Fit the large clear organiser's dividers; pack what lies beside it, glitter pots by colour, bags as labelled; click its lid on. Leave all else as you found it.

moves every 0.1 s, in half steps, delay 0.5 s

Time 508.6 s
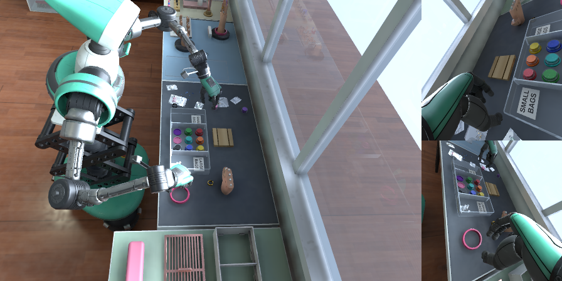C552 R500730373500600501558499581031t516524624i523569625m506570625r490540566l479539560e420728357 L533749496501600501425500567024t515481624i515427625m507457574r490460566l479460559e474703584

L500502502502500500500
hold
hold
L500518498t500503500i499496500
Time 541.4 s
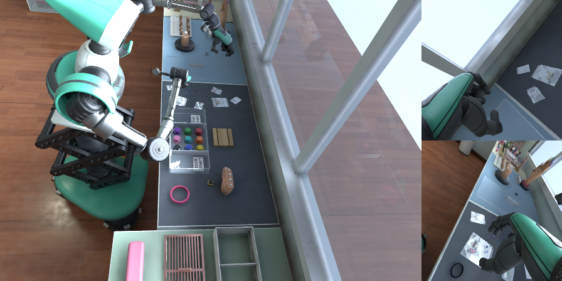C552 R496754514499600501511499599057t515511624i524583626m506583625r490540566l479539560e478740415 L545728562501600500404501527021t517479607i516427608m506457574r490459566l479461559e446694602

hold
R500498498
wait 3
R500518498500504500500
R500536498498510500500
R500542498
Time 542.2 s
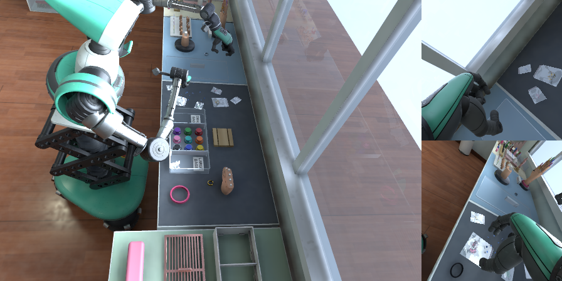C552 R496753514499600501511499599057t515511624i524583626m506583625r490540566l479539560e479740415 L546728563501600500404501527021t517479607i516427608m506457574r490459566l479461559e446694602

R502540498500504500500
R502538498
R500532500
R498518500
hold
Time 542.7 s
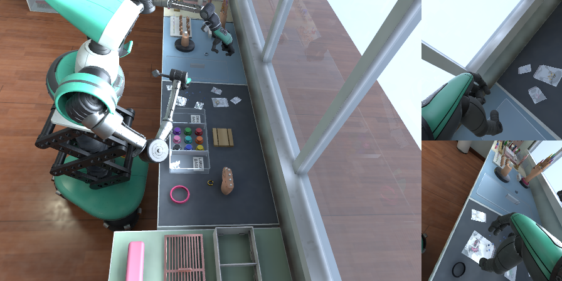C552 R496757514499600500514500599057t515511624i524583626m506583625r490540566l479539560e477741414 L546728563501600500404501527021t517479607i516427608m506457574r490459566l479461559e446694602

hold
hold
Rt500506500i500496500m500496500
R498500500t500511500i500491500m500490500
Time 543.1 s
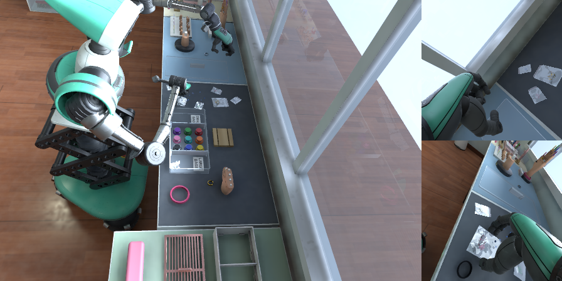C552 R496766514499600500516500599057t515511624i524583626m506583625r490540566l479539560e474744413 L546728563501600500404501527021t517479607i516427608m506457574r490459566l479461559e446694602

Rt500513500i500488500m500488500
Rt500512500i500488500m500488500
Rt500510500i500487500m500488500
Rt500511500i500487500m500488500
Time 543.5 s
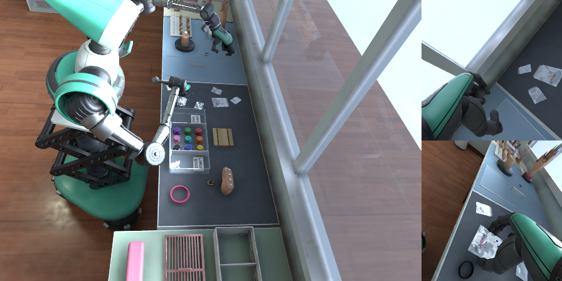C552 R496766513499600500516500599057t515511624i524583626m506583625r490540566l479539560e474744412 L546728563501600500404501527021t517479607i516427608m506457574r490459566l479461559e446694602

Rt500511500i500494500m500492500
Rt500510500i500494500m500494500
Rt500506500m500496500
Rt501503499i500497499m500498499
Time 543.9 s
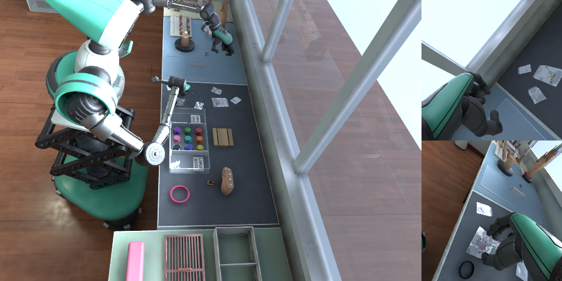C552 R496766513499600500516500599033t515522625i524570626m506570625r490540566l479539560e474744413 L546728563501600500404501527021t517479607i516427608m506457574r490459566l479461559e446694602

Rt501508497i499495498m500495498r500501498l500500498
Rt501506498i500496499m500496499r500500497
Rt500506499l500500497
Ri500498500r500500497
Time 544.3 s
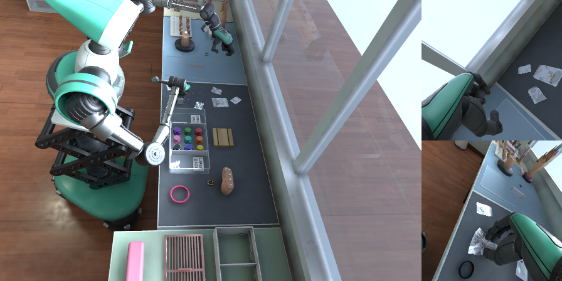C552 R496766513499600500516500599013t515532625i524560626m506559626r490540566l479539560e474744413 L546728563501600500404501527021t517479607i516427608m506457574r490459566l479461559e446694602

Rr500500497l500500498
Rt500502500l500501498
Rt500501500r499501499
Ri500499500
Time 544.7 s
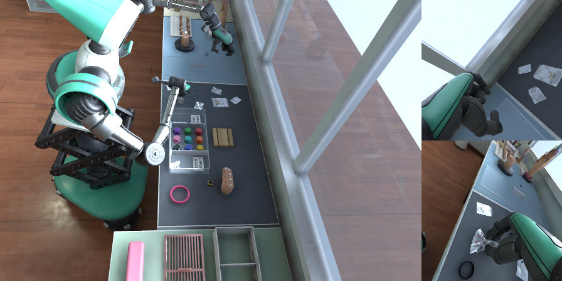C552 R496766514499600500516500599002t515538623i523555625m506555624r490540564l479539558e474745413 L546728563501600500404501527021t517479607i516427608m506457574r490459566l479461559e446694602

Rt500500499r500501501l501500501
Rm500499500r500500502l501499502
Rt499500500
Rr500500502l500499502
hold
